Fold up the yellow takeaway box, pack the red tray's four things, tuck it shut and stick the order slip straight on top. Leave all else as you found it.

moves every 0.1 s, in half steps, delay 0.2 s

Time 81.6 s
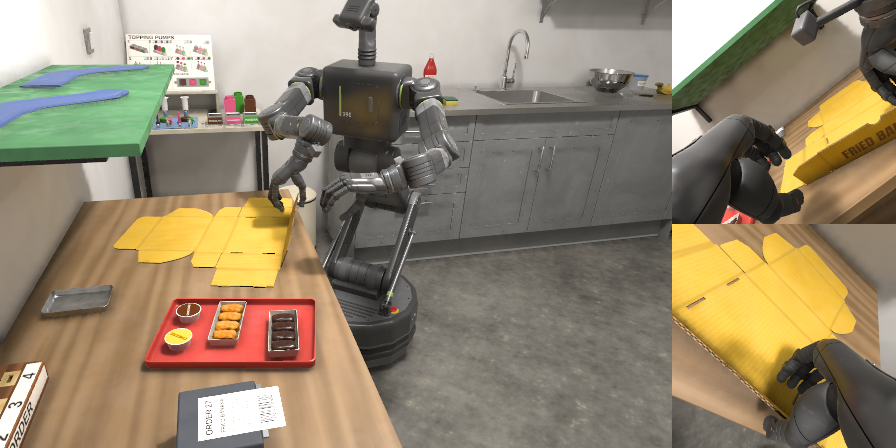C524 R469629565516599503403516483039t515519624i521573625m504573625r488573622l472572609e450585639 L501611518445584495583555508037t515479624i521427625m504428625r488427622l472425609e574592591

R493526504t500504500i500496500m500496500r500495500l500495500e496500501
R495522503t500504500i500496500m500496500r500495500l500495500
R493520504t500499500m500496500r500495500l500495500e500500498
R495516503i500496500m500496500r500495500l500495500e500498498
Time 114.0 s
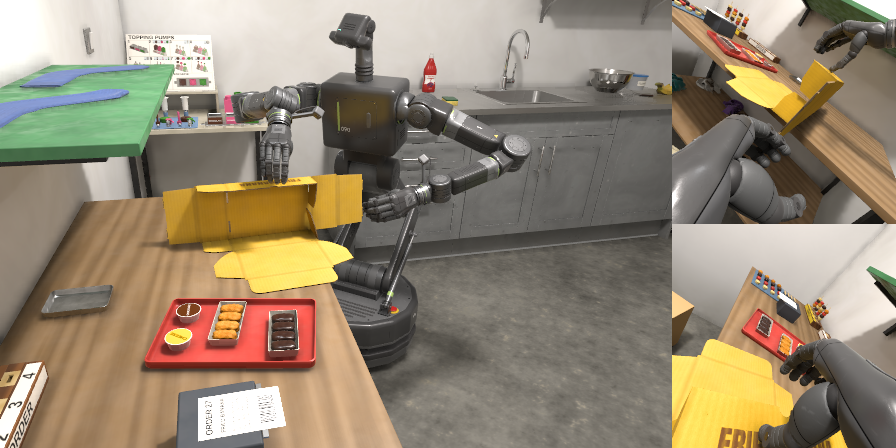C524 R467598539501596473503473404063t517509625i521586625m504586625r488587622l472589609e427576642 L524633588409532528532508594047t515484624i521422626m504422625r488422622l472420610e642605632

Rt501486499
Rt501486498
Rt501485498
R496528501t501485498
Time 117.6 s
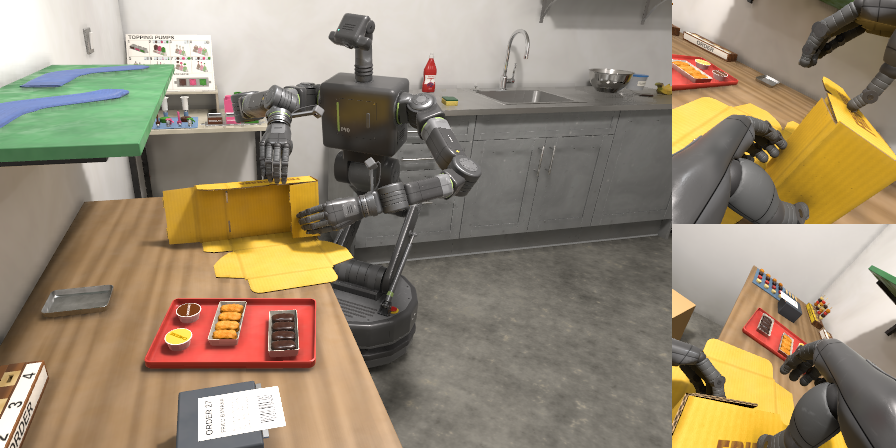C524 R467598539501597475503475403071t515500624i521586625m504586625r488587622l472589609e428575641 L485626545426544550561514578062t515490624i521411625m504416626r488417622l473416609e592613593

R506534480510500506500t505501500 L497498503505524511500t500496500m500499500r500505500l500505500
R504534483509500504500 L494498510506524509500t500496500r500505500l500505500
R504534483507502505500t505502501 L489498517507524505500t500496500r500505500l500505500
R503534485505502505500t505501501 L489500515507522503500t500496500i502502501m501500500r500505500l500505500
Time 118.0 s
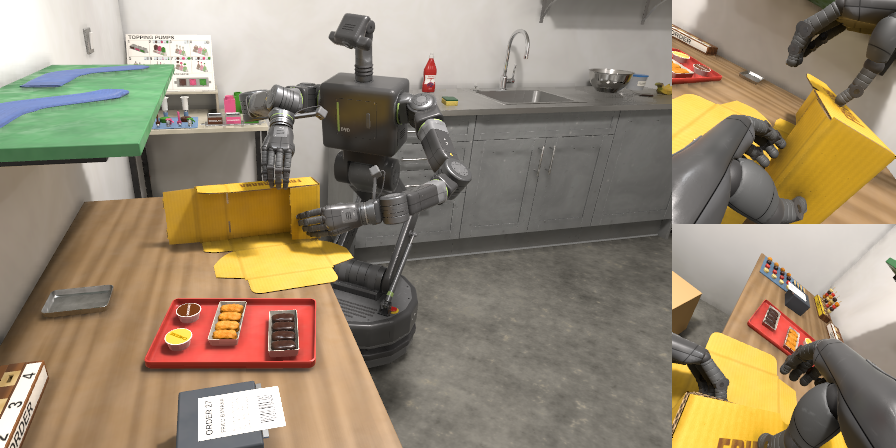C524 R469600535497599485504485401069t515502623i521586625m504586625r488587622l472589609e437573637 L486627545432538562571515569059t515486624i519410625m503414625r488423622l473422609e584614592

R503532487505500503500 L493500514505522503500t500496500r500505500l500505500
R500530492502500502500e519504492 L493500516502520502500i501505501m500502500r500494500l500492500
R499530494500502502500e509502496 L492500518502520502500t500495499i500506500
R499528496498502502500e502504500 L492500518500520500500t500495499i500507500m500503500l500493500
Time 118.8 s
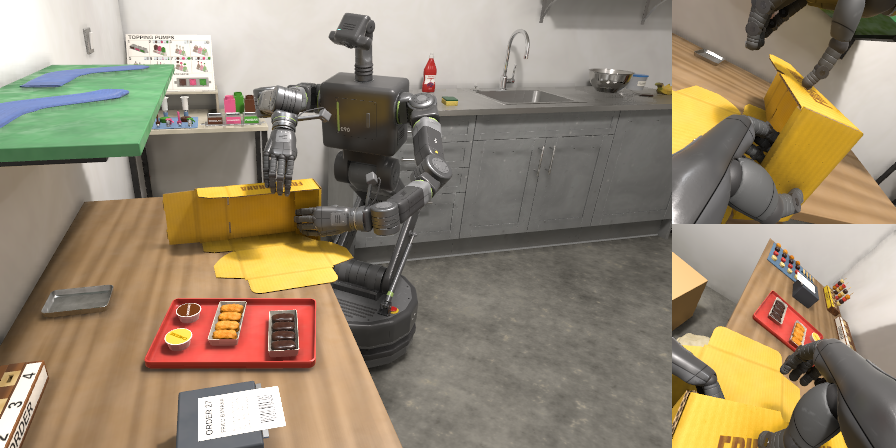C524 R470601532495600491504492400068t515503624i521586625m504586625r488587622l472589609e447569634 L484628551449534579586513550045t515477624i521416625m504419625r488422621l473420609e569611590

L498498517500512502500t500496500i500504500m500503500l500502500
Rt505501501 L499500515500510502500t500495499i500506500m500503500r500501500l500502500
L501500512500508502500t500494499i500506500m500504500l500502500
L500500510502506500500t500494499i500507500m500504500l500503500
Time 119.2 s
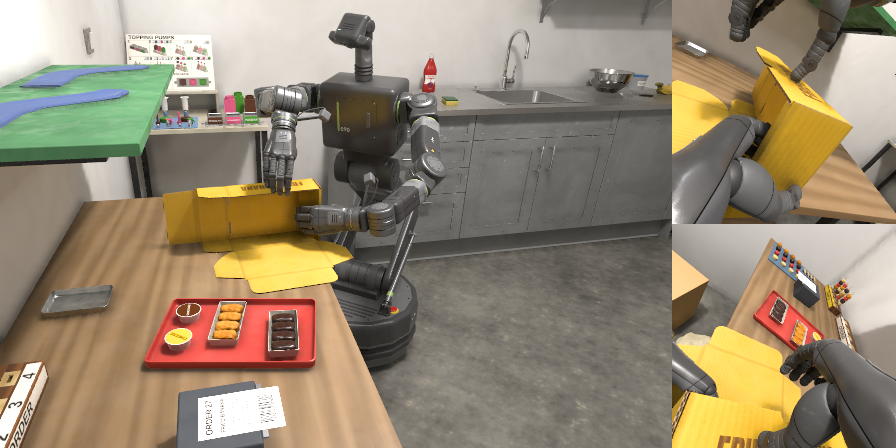C524 R470601532495600492504492400068t515503624i521586625m504586625r488587622l472589609e447569634 L484628554455533583589514543037t515473623i520419625m504422625r488422622l473422609e566610589

L500498508502506500500t501493499i500507500m500504500r500502500l500503500
Lt501493498i500507499m500504499l500503500
Lt501491498i500507499m500504499r500502500l500503500
Lt501491498i500507499m500504500r500502500l500503500
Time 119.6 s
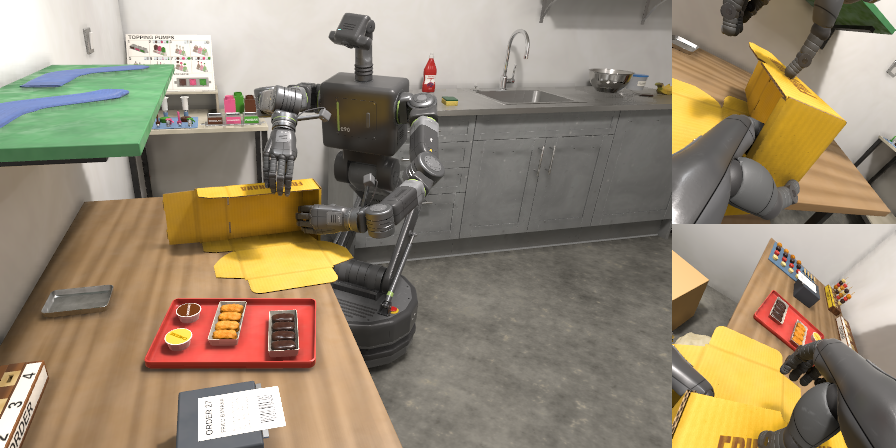C524 R470601532495600492504492400068t515503624i521586625m504586625r488587622l472589609e447569634 L485628555458532585591514539026t515467623i520425625m504427625r488423622l473425609e564609589

Lt501491498m500503500l500503500
Rt506500501 Lt501489497i500506499r500502500
Lt502486496i500507499m500504499r500503500
Lt502485495i500508498l500502500
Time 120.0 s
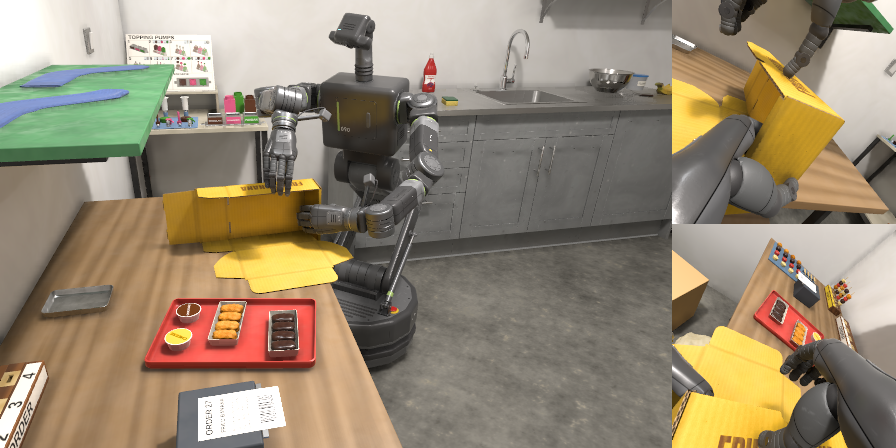C524 R470601532495600492504492400068t514503624i521586625m504586625r488587622l472589609e447569634 L485628555459532585591514539021t515465623i520429625m504431625r488425622l473429609e564609589

L498500500t502484494i500508498m500504499r500503499l500503500
L500498498t502483494i500507499m500504500r500503499
Rt506499500 L503498497t502482493i500506499m500503499l500502500
L505498495t502482493i500507499m500503499l500502500
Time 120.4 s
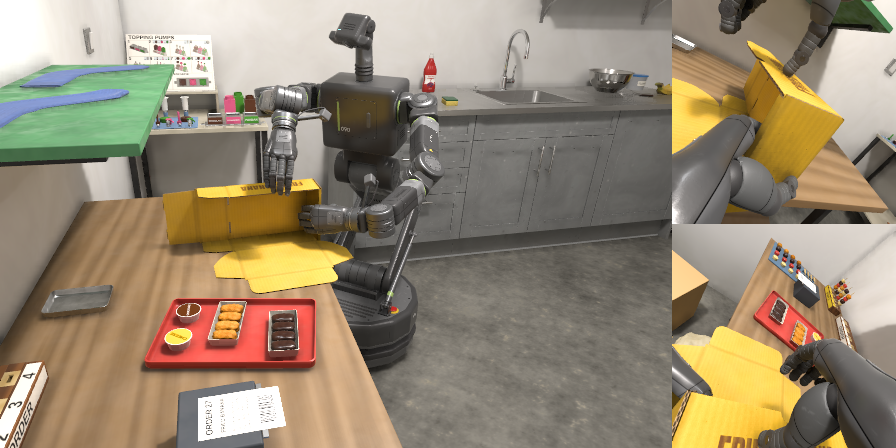C524 R470601532495600492504492400068t514504625i521586625m504586625r488587622l472589609e447569634 L486628556459532585591513539014t516463622i521434624m504435624r488429621l472431609e565609589

Rt507499500 L507498494t502481492i500508498m500503499r500501500l500502500
L508496492t502481492i500509498m500504499r500502500l500502500
Rt506498500 L510496492t502480491i499510497m500505498l500502500
Lt502480491i499511497m501506498r500502500
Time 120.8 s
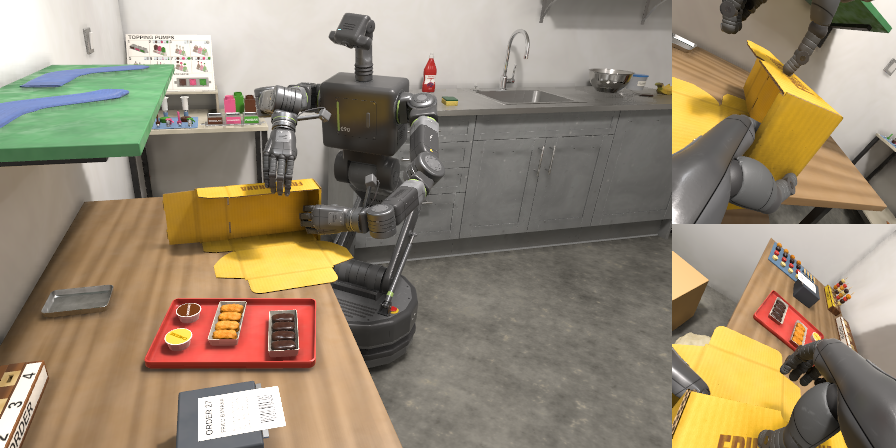C524 R470601532495600492504492400067t515504624i521586625m504586625r488587622l472589609e447569634 L486628556459532585591513539010t516460622i521434625m504436624r488431621l472434609e565610589

Rt505497501 Lt502479490i499512496m501507498r500502500l500502500
Lt502480490i500510497
Rt505496501 L503496493t502479490i500511497m500506498r500502500
Lt502478489m500507498r500502500l500501500
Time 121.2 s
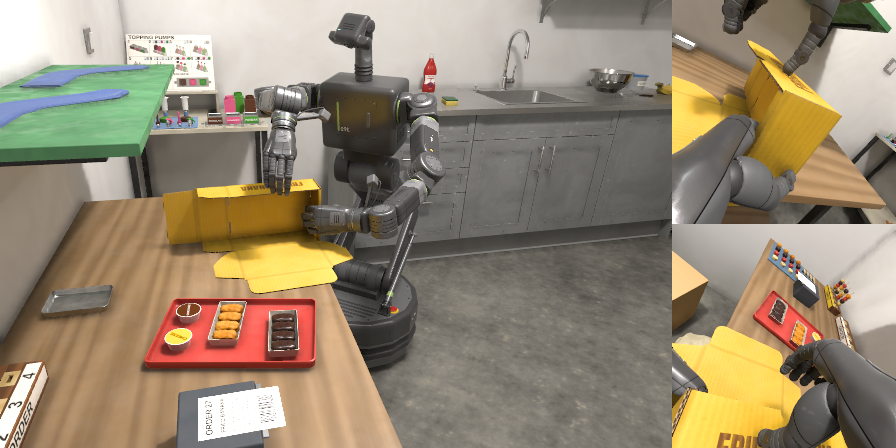C524 R470601532495600492504492400066t516505625i521586625m504586625r488587622l472589609e447569634 L487628555459532585591513539004t516457621i521437624m505438624r488433621l472436609e565609589

Rt505495500 Lt503477488i499513496m500508497r500502500l500501500
Rt505495499 Lt503476487i499514495r500502500l500502500
Lr500502500
Rt505494499 Lm500509496r500502500
R496516501t502500500i500495500m500496500r500496500l500495500 Lr500502500
R494486508t500507500i500490500m500490500r500490500l500490500e479488509
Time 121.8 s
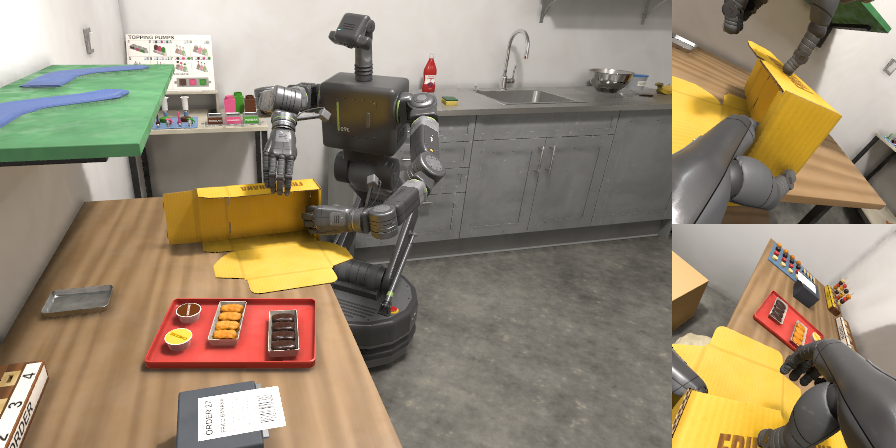C524 R470601532495600492504492400067t515504624i521586625m504586625r488587622l472589609e447569634 L487628555459532585591514539004t516456622i520437624m504439624r488437621l472438609e565610589

R482464520492500500500t500512500i500488500m500488500r500488500l500488500 L505498493
R462460548487500499500t499512500i500488500m500488500r500488500l500489500 L504498499502498500500t502476488r500502500
R443476576487502499500t499511500i500495500m500495500r500495500l500495500
R433490593487502499500t500505500m500499500r500496500l500496500 L496494511493500497500
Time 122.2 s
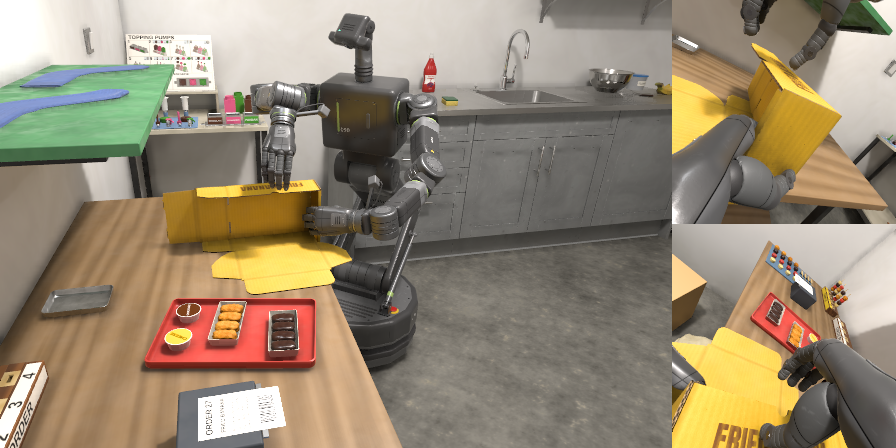C524 R467597535495599488504489401044t515515624i521574625m504574625r488575622l472576609e438566637 L488628553458531585591514539003t516456621i520437624m504438624r488438621l472438609e566609589

R427496605487500497500t501507499i500495499m500497499e372512588 L493486516480500494500r500503499
R419496613487500497500t500501500i500498500m500498500e376516604 L485478516465506489500
R418496617487500497500t500502500i500499500m500499500e390516613 L470476511454518486500
R416496617487500497500t501514497i500494499m500497499e403518622 L452474507441528485500t501483492i500510497m501507497r500501500
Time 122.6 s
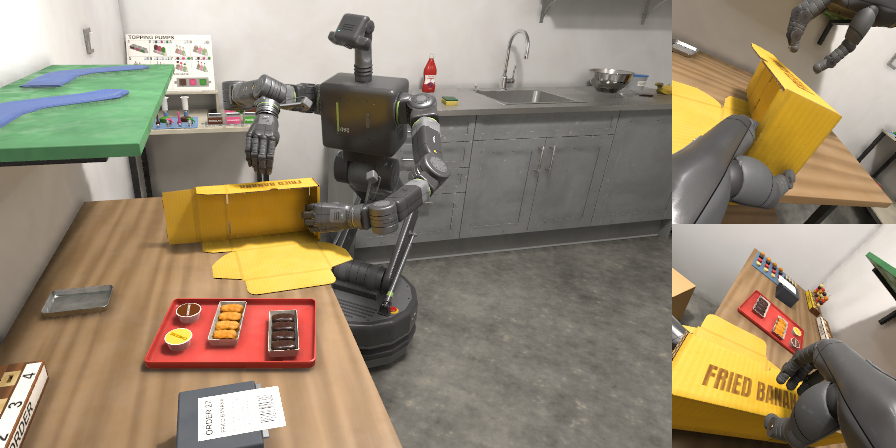C524 R453595554496598479503479402032t515522624i521569625m504570625r488571622l472572609e413568655 L487627556461543581592515537003t516456622i520437624m504438624r488439621l472438609e571609589

R415498615487500497500t500502500i500501500m500499500 L446482508435534484500t501484492
R413498616487500497500t500506499i500497500m500498500 L449492509429534487500t501481491i500512496m501508497r500501500
R415494615487500497500t499494502i500503501m500501501 L451496509429536493500t500486494i500510498m500507498
R419496613487502497500 L455502510430536497500t500483492i500511497m500507497r500502500
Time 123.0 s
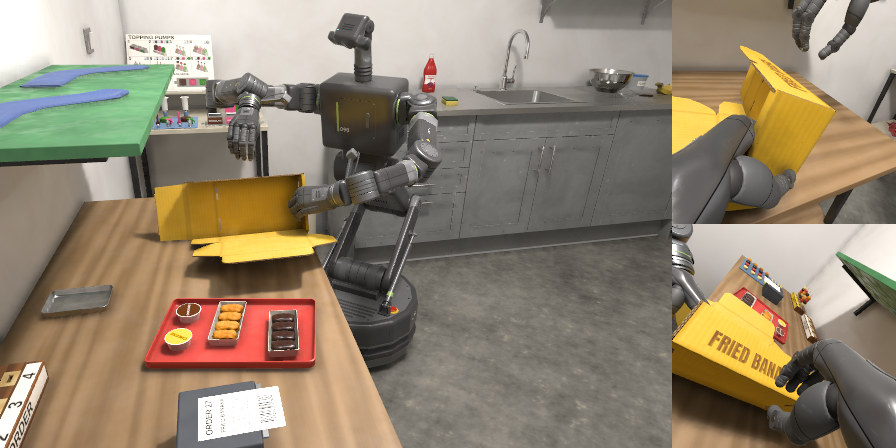C524 R436594577498595469502469405026t516528623i521568625m504569625r488571622l472572609e395572680 L478625556482577561598515510004t516456622i520436625m504439624r487440621l472438609e559597586

R426496607489502498500 L459508511429536502500t500484492
R433496595489500498500i500501500m500501500 L463516510430536508500t500485493i500510497m500506497e500494498
R444496578491500498500 L469524507433534511500t499484493m500507497r500502500l500502500e510504498
R463498553494500499500 L472530502440532514500t500482492i500511496e513514501
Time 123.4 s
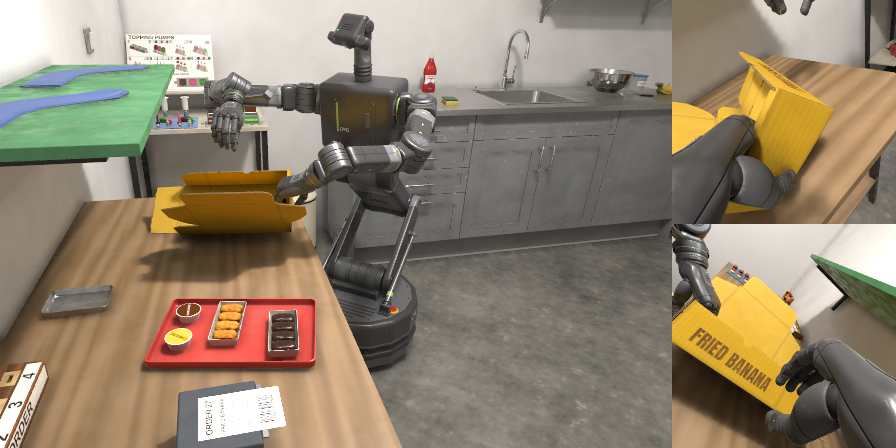C524 R421593598499592460500460408030t515524625i521569625m504570625r488571622l472572609e389577709 L469627556492597521597513478004t516457622i520437625m504439624r487441621l472438609e555593586

R483498526 L476532501446530516500t500479490i500513496m501508497r501503499e515522503
L480530500454524516500t501476488i500514495m501509496r501504499
L487522499464518514500t501475487i500515495
L494516499476510510500m500510496
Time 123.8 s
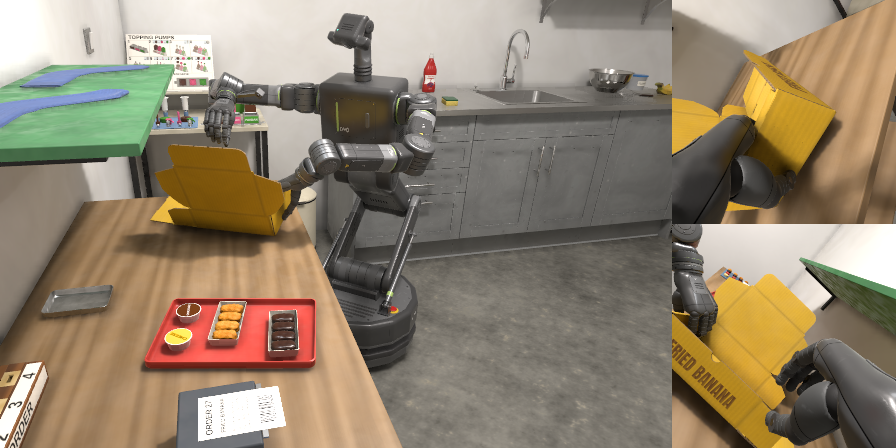C524 R416593605499591457500457409031t515524625i521569625m504570625r488571622l472572609e389577719 L463634555483598485589508454003t516457622i521437625m504439624r488441621l472440609e558596586

L497514503485506507500
L498510502493504506500
hold
hold
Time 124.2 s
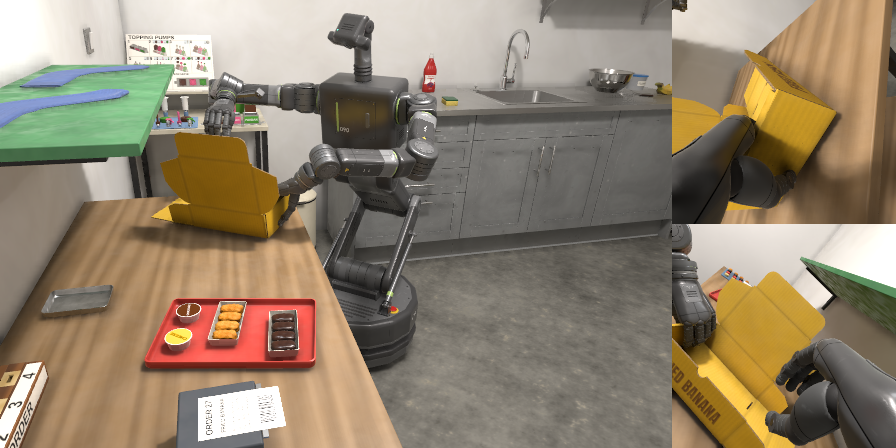C524 R416593605499591458500458409031t515524625i521569625m504570625r488571622l472572609e389577719 L461637554477594474585507448003t516457622i521437625m504440624r488442622l472440609e560599587

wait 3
L505496503
R504498501
L507496503
L504496501t500475487m501510495r500505498
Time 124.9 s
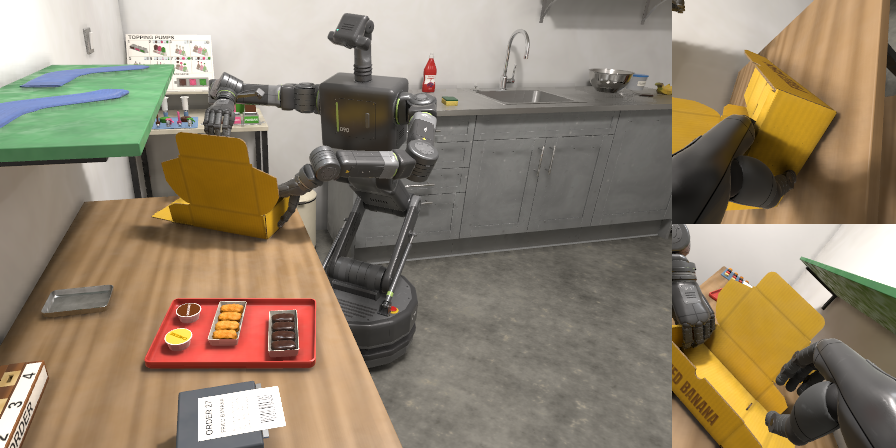C524 R416593605499591458500458409031t515524625i521569625m504570625r488571622l472572609e389577719 L462637555477594475585507448003t516457622i521437625m504440624r488442622l472440609e560599587

hold
hold
L502498500489500507500
L502500500478498511500t499478490i500512496m500509496
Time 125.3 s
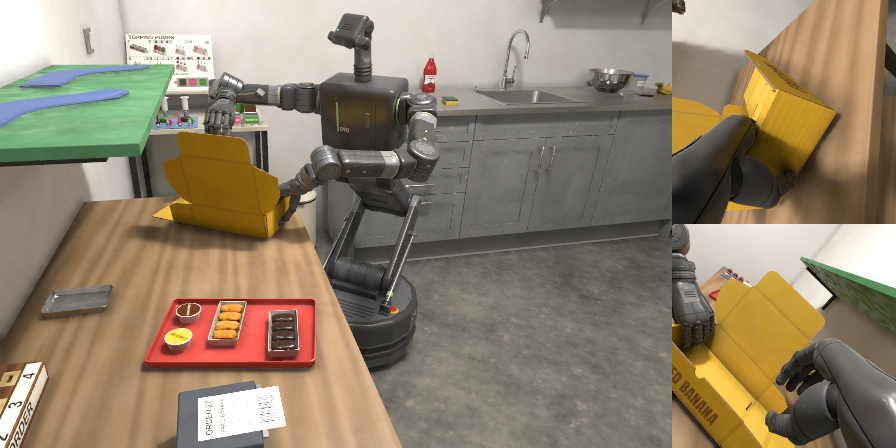C524 R416593605499591458500458409031t515524625i521569625m504570625r488571622l472572609e389577719 L462637555477594475585507448003t516457622i521438625m504440624r487442621l472440609e561599586

L504500499472498514500t499481491i500511497m500508496r501504499
R504496501 L502500500474498514500t498482492i500510497
L502500500474500514500t498483492i499509497
L502500500476500514500t498484493m501507496r500504498
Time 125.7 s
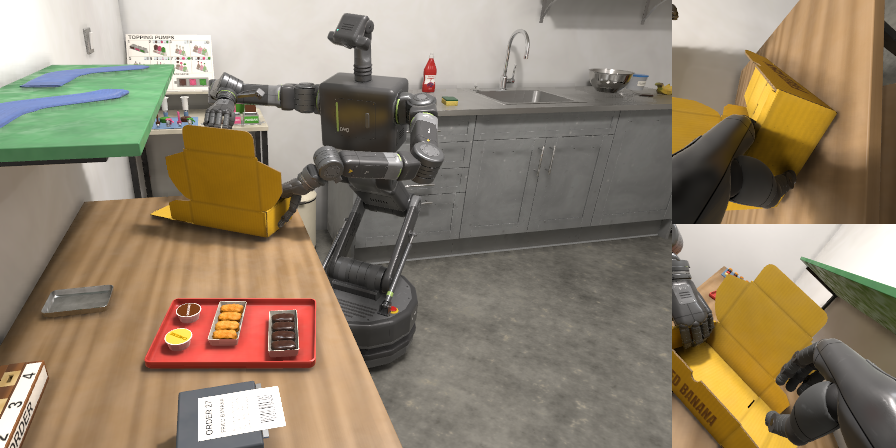C524 R416593605499591458500458409031t515524625i521569625m504570625r488571622l472572609e389577719 L462637554471588462585505448003t516457623i521438625m504440624r488442622l472440609e567602587

L502500502483500508500i500508497
Lt498485493
L502504498496500501500
Lt498485494i499507498
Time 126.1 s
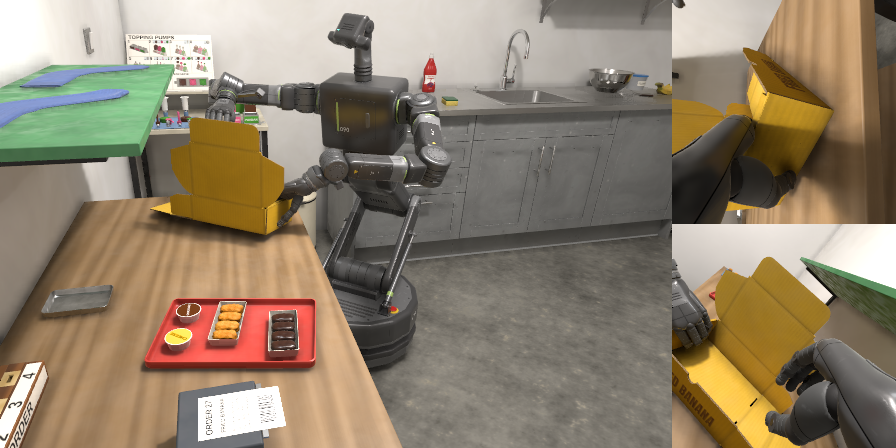C524 R416593605499591458500458409031t515524625i521569625m504570625r488571622l472572609e389577719 L462636554466580451585504448004t516457623i521438625m504439624r487441622l472440609e570604587

hold
L503508497t498486494
L503512497i500507498
L502518498
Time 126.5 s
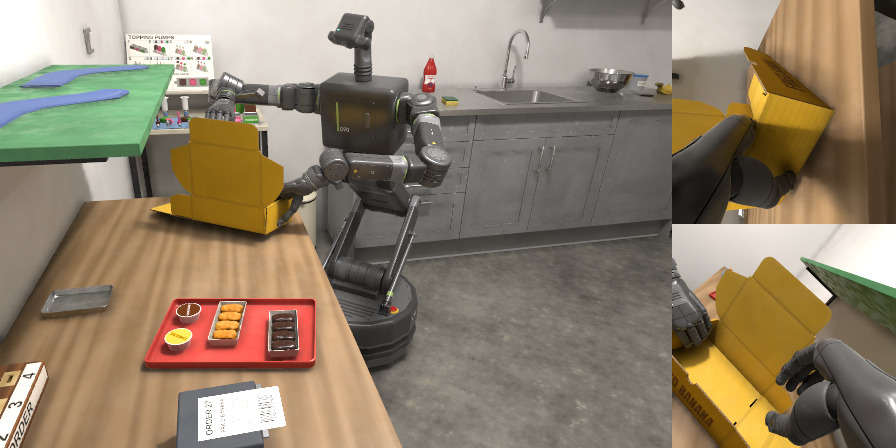C524 R416593605499591458500458409031t515524625i521569625m504570625r488571622l472572609e389577719 L461636553466580451585504448004t516457623i520437625m504439624r487441622l472440609e570604587

L502524500
L504528499496500501500
L504532499
L506536499t502483493i500509497m500505499r500503499
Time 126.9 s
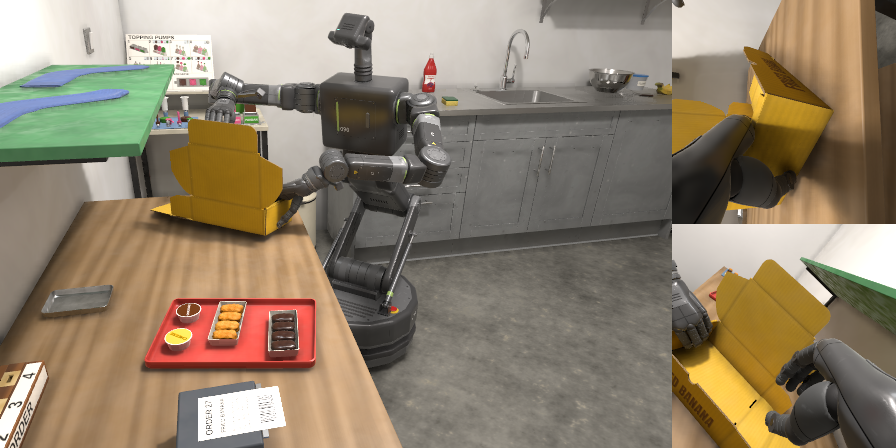C524 R416593605499591458500458409031t515524625i521569625m504570625r488571622l472572609e389577718 L461637553466581452585506448004t516457623i521438625m504439624r487441622l472440609e570604587

L506538501
L506540501
L506538501
L507536503
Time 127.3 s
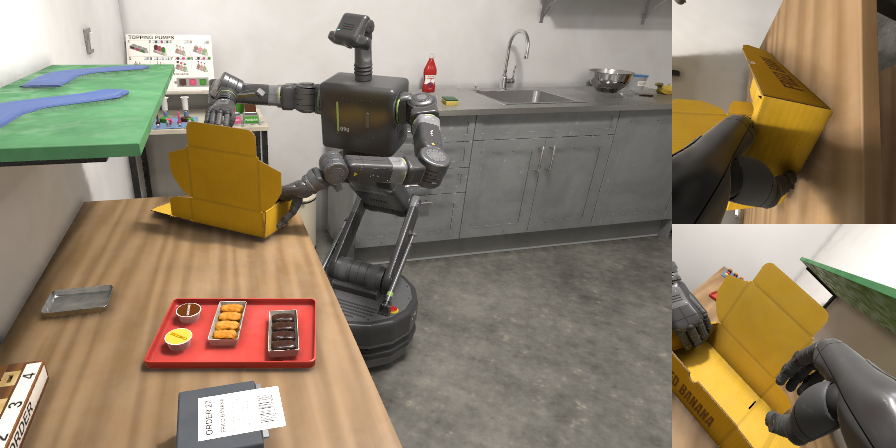C524 R416593605499591458500458409031t515524625i521569625m504570625r488571622l472572609e389577718 L461638553466581453586507449004t517457623i521438625m504439625r487441622l472440609e569605587

L507538503
L507540503
L507542503
L507542503
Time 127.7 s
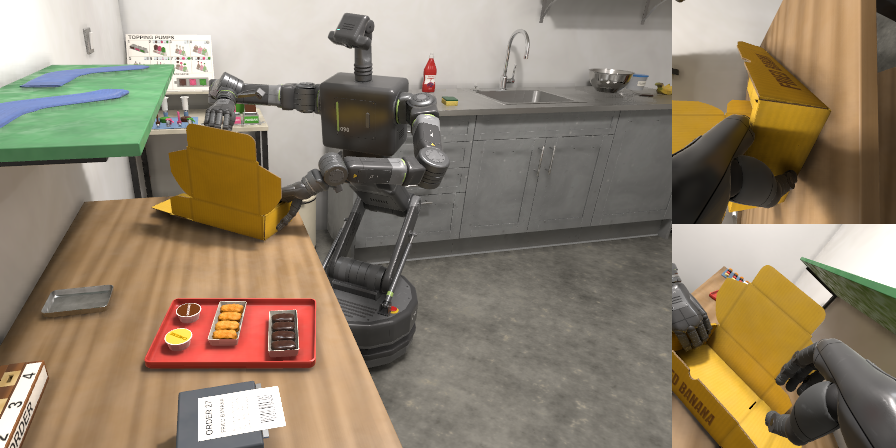C524 R416593605499591458500458409031t515524625i521569625m504570625r488571622l472572609e389577718 L461639553466582454586507449004t517457623i522438625m504439625r487441622l472440609e569605587

hold
hold
hold
R502496500
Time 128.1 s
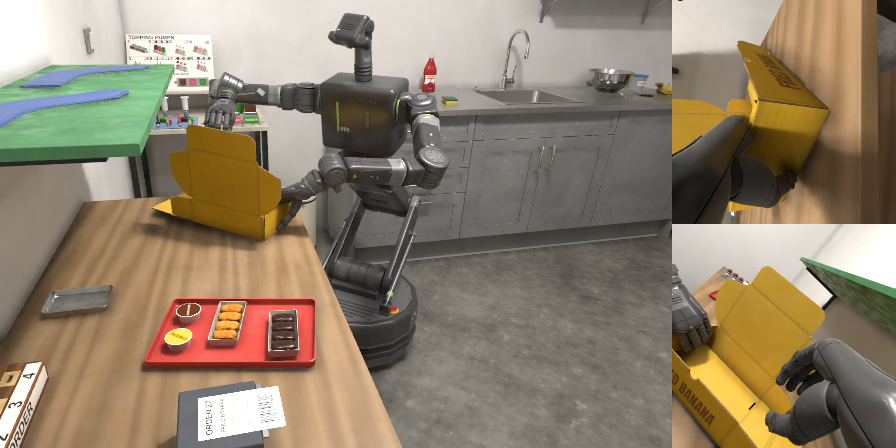C524 R416593605499591458500458409031t515524625i521569625m504570625r488571622l472572609e389577718 L461639553466583455586508449004t517457623i522438625m504439626r487441622l472440609e568605588

L509538502
R502494500e498506498 Le516528498
Re497516495 L509536502e517534494
Re496524491 Le518540490
Re495528489 Le518540488
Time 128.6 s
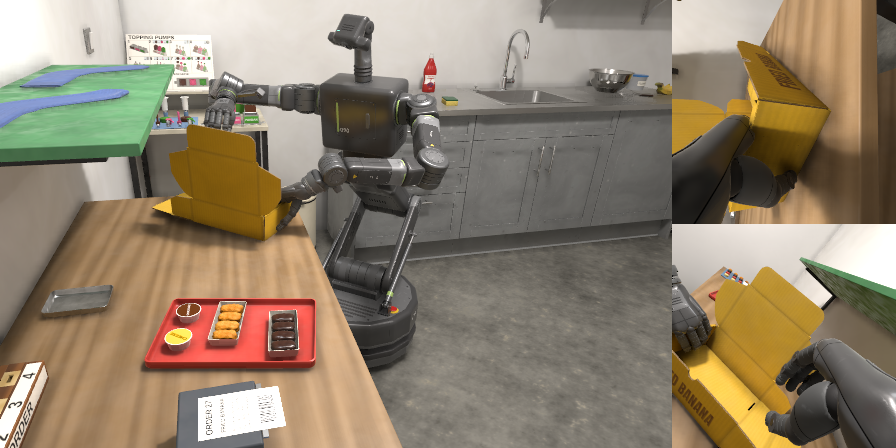C524 R416593605499591458500458409031t515524625i521569625m504570625r488571622l472572609e389579718 L461639553466583455586508449004t517457623i522438625m504439626r487441622l472440609e569607586

Re493534487 L507534503e517544484
Re492538483 Le516548482
R504494499e492540481 Le516552480
Re491542477 Le516552480
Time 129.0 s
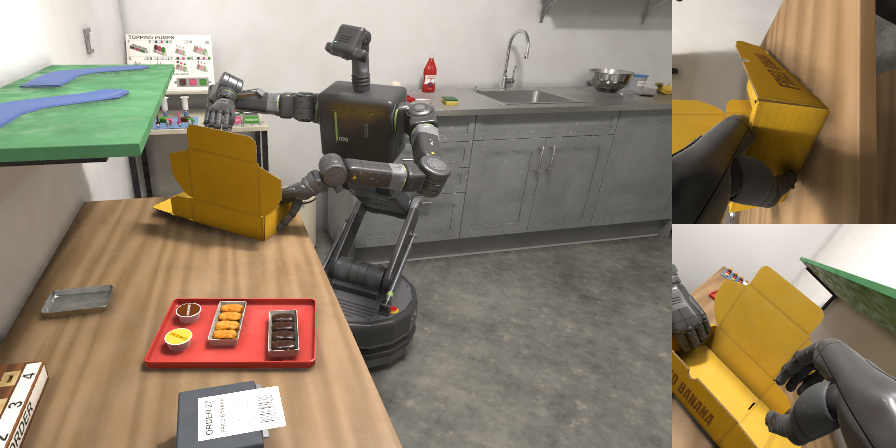C524 R416593605499591458500458409031t515524625i521569625m504570625r488571622l472572609e387585715 L461639553466583455586508449004t517457623i522437625m504439626r487441622l472440609e569612582

Re490542476 Le514552480
R502496502e492542475 Le512552481
Re492542473 Le512552479
Re491542471 L506534501e509552477
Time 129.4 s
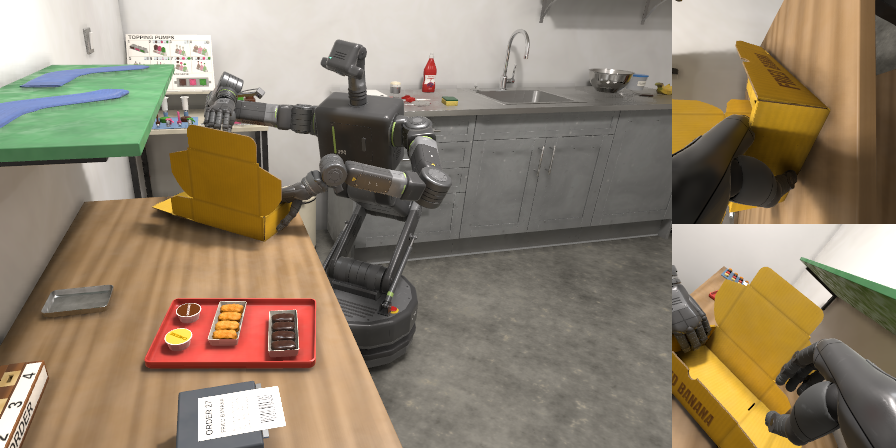C524 R416593605499591458500458409031t515524625i521569625m504570625r488571622l472572609e386593711 L461639553466583456585508449004t517457623i522437625m504439626r487441622l472440609e570619578

R502498500e491538471 L506536501e510550479
Re492530475 Le509546484
R504498499e495524479 Le508540488
R502500500e496520482 L504538501
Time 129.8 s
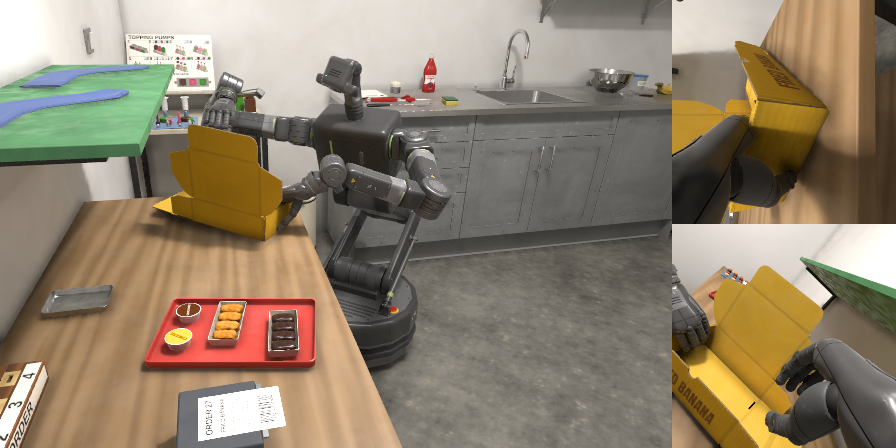C524 R416593605499591458500458409031t515524625i521569625m504570625r488571622l472572609e384601706 L461639553466583456585508449004t517457623i522437625m504439626r487441622l472440609e569625573

Re497512488 L504540501
hold
L504538501
hold
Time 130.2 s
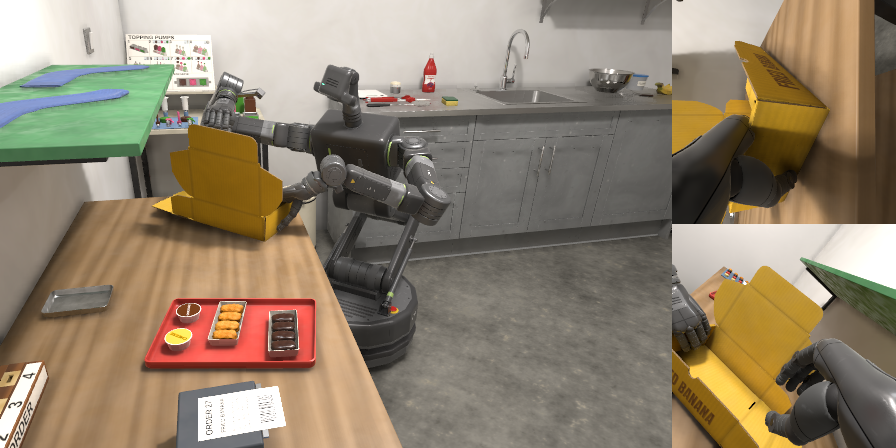C524 R416593605499591458500458409031t515524625i521569625m504570625r488571622l472572609e383604703 L461639553465583456585508449004t517457623i522437625m504439626r487441622l472440609e568627571

hold
L504538499
L500536482487508505500
L495532460489518513500
L493526432492524518500
L488520410496528517500
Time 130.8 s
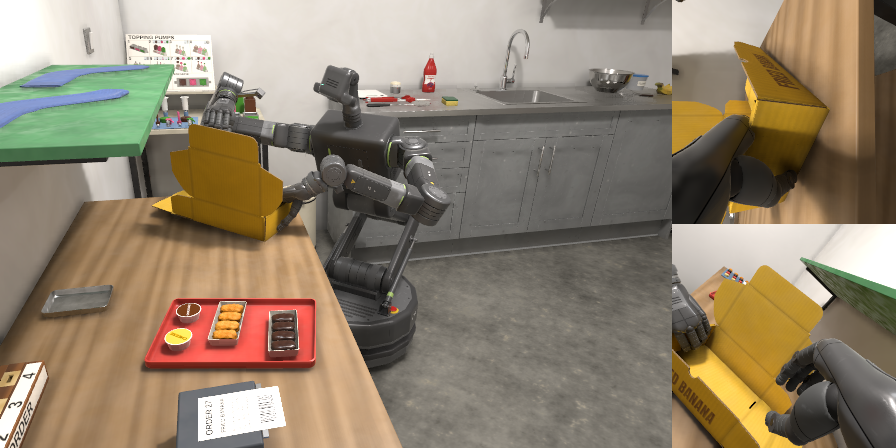C524 R416593605499591458500458409031t515524625i521569625m504570625r488571622l472572609e383604703 L461639553463582457583510446004t518457623i522437625m504439625r487442622l472440609e568629571

L486516403500532516500
L488514408502534516500
L488512421501532512500
L490510437497526507500
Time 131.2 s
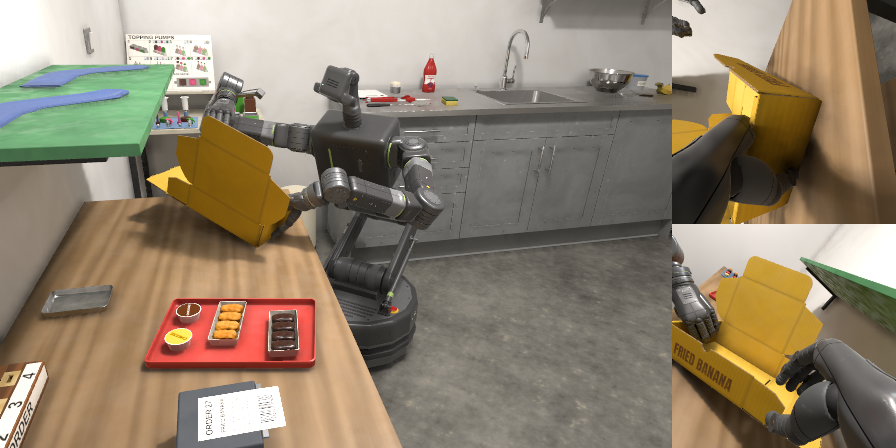C524 R416593605499591458500458409031t515524625i521569625m504570625r488571622l472572609e383604703 L458639538446578468569520431003t520455622i521435625m504440625r487444621l472440609e558630572

L494508462497516503500i500513497r501501500l500501500
L498508484496508501500
L503508495
hold
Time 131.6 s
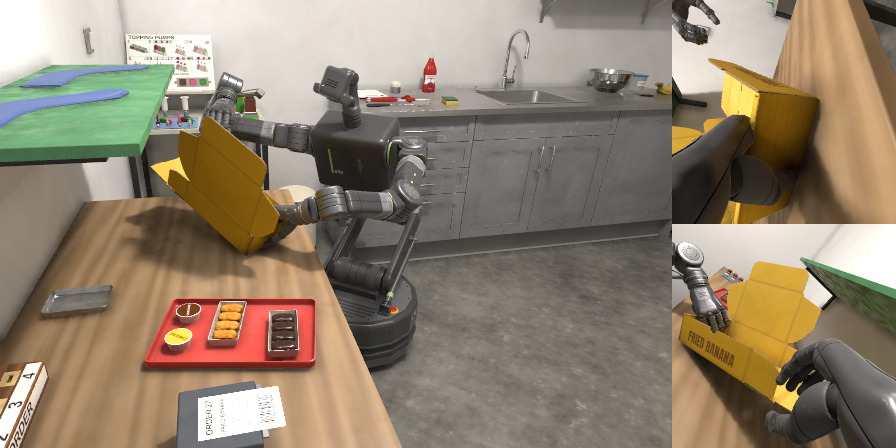C524 R416593605499591458500458409031t515524625i521569625m504570625r488571622l472572609e383604703 L455639528438576478557523421003t521456623i521435625m504440625r488444621l472440609e546624573

hold
L504508499497500497500t496484493r500501500l501501500
L507506503494504491500
L512506506491506486500
